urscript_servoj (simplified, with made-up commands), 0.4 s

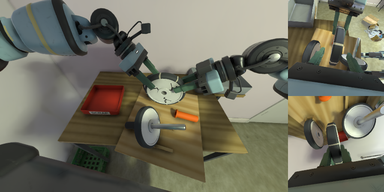R joints 128 47 -84 110 -65 51 -28, 513 -54 919, 7 76 -64, -100 8 -1, 28. L joints 142 39 -97 101 -49 54 -42, 519 39 934, -5 -70 -71, -100 8 -1, 70. Torso joints 262. Base. Head 12 49. Camera 234 15 1160, 65 13 -75, 20 -98 0
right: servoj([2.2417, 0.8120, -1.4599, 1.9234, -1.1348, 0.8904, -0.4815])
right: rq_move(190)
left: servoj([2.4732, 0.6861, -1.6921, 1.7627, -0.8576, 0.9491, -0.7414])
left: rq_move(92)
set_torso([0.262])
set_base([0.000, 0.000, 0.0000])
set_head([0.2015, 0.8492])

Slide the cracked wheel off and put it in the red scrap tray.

right: servoj([2.2379, 0.8167, -1.4558, 1.9285, -1.1351, 0.8818, -0.4857])
right: rq_move(255)
left: servoj([2.4623, 0.6663, -1.7050, 1.7739, -0.8821, 0.9103, -0.7173])
left: rq_move(228)
set_head([0.1992, 0.8491])
